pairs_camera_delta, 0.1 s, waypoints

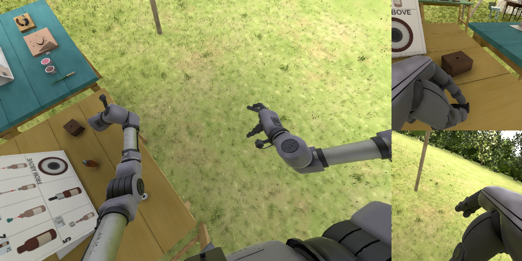R 225 -37 623, -27 4 96, 12 -99 7, 96, tips 15 -12 123, 26 105 124, 5 106 125, -11 40 67, -27 38 60. L -487 -69 774, -33 -23 92, 83 -53 17, 0, tips 14 -36 124, 21 -56 126, 5 -44 70, -11 -40 63, -27 -38 57. Base. Camera 748, 0 -36 -93

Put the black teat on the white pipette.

R: position x=+0 y=+0 z=-1 thumb thumb_x=+0 thumb_y=+0 thumb_z=+0 ring ring_x=+0 ring_y=+0 ring_z=+0 little little_x=+0 little_y=+0 little_z=+0 | L: position x=+10 y=-14 z=-37 rotation rx=-6.4 ry=-13.7 rz=+10.7 grip=+1 thumb thumb_x=+1 thumb_y=-3 thumb_z=-1 index index_x=-1 index_y=+3 index_z=-1 middle middle_x=+0 middle_y=+0 middle_z=+1 ring ring_x=+0 ring_y=+0 ring_z=+1 little little_x=+0 little_y=+0 little_z=+0 | base forward=+0 left=+0 turn_left=+0.0
